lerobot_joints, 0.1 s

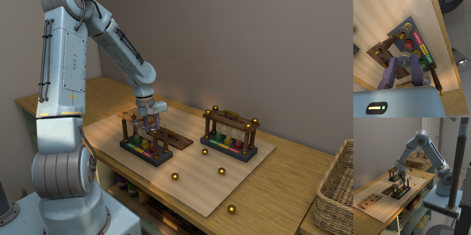R joints -48 29 -34 122 0 47 -75, 433 119 144, -6 -16 -98, -94 34 0, 31. Torso joints 571. Base. Camera -135 -514 614, 67 59 -45, 65 -76 -1
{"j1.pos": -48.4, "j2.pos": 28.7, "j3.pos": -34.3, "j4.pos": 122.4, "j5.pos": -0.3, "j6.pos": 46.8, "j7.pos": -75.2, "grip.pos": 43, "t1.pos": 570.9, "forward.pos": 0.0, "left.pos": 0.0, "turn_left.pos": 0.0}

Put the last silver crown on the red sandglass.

{"j1.pos": -47.9, "j2.pos": 29.3, "j3.pos": -33.8, "j4.pos": 122.7, "j5.pos": 0.6, "j6.pos": 45.6, "j7.pos": -75.2, "grip.pos": 1, "t1.pos": 570.9, "forward.pos": 0.0, "left.pos": -0.2, "turn_left.pos": 0.0}
